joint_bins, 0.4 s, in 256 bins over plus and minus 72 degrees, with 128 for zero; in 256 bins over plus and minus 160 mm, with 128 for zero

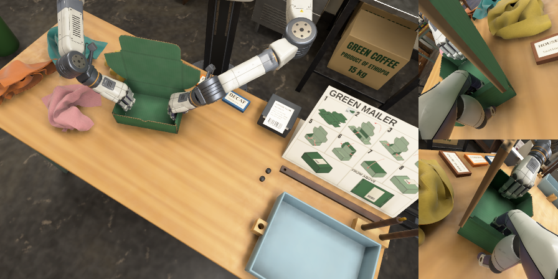R joints 77 57 -94 70 127 -69 -85, 550 -342 29, -5 1 -100, 6 100 0, 33, tips 15 23 124, 21 70 126, 4 70 125, -12 71 121, -28 73 109. L joints 77 5 -96 60 112 -52 -49, 560 -119 19, -4 0 -100, 6 100 0, 5, tips 16 -37 123, 21 -57 124, 4 -57 124, -12 -57 121, -27 -57 110. Torso joints 660. Base. Camera 1080 -24 884, -43 2 -90, -10 99 7

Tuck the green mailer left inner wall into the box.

128 130 129 128 128 127 127 86 128 128 128 128 128 128 128 128 127 128 128 128 128 128 128 128 128 129 127 129 125 125 38 128 135 129 128 122 129 128 124 129 128 124 128 128 124 128 128 128 128 128
